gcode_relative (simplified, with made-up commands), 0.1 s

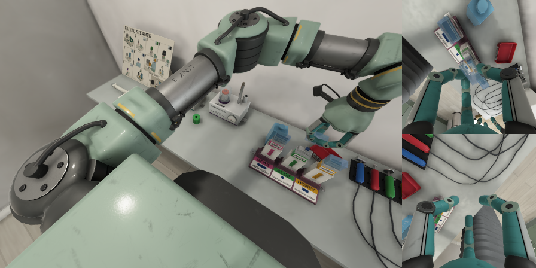R 424 -396 201, 0 0 -100, -100 -4 0, 44, tips 0 -30 147, 26 15 147, -26 15 147. L 497 -104 234, 8 -1 -100, 100 1 8, 17, tips 0 24 146, 7 -12 141, -6 -12 141. Base. Camera 87 42 601, 48 34 -81, 58 -82 0

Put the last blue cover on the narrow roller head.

T1 G91 G1 X-0.5 Y-1.3 Z-0.3 A0.0 B0.0 C0.0 S44.0
T2 G91 G1 X-0.5 Y-1.4 Z0.1 A0.0 B0.0 C0.0 S2.7
